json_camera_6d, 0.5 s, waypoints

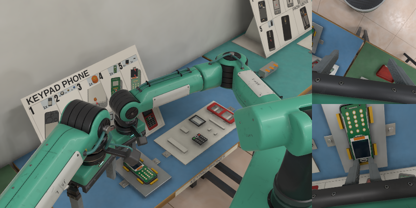R -87 163 1286, 0 77 64, -73 44 -52, 20. L -130 193 890, 0 77 64, -46 57 -68, 110. Camera 987, 0 -77 -64
{"right": {"position": [-0.087, 0.163, 1.286], "rotation": [0.681, 0.470, -0.562, -0.733, 0.440, -0.520], "gripper": 0.020}, "left": {"position": [-0.130, 0.193, 0.890], "rotation": [0.886, 0.297, -0.356, -0.464, 0.568, -0.680], "gripper": 0.110}}

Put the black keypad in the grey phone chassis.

{"right": {"position": [-0.056, 0.139, 1.284], "rotation": [0.687, 0.472, -0.553, -0.727, 0.441, -0.527], "gripper": 0.020}, "left": {"position": [-0.130, 0.193, 0.890], "rotation": [0.886, 0.298, -0.356, -0.464, 0.568, -0.679], "gripper": 0.110}}
